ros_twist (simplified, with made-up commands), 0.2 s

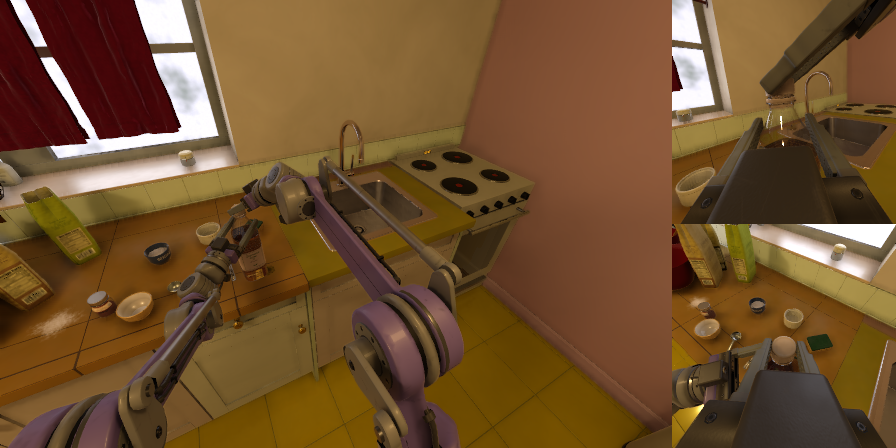R 717 -75 275, 69 44 -57, 54 -84 0, 36. L 726 -81 218, 74 -65 17, -65 -76 0, 62. Camera 33 -39 698, 70 -36 -61, -46 -89 0

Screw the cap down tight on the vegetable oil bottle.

right_twist: {linear: {x: -0.001, y: -0.002, z: -0.001}, angular: {x: -0.01, y: -0.01, z: -0.67}}
right_gripper: {position: 0.026}
left_twist: {linear: {x: 0.000, y: 0.000, z: 0.000}, angular: {x: 0.00, y: 0.00, z: 0.00}}
left_gripper: {position: 0.056}
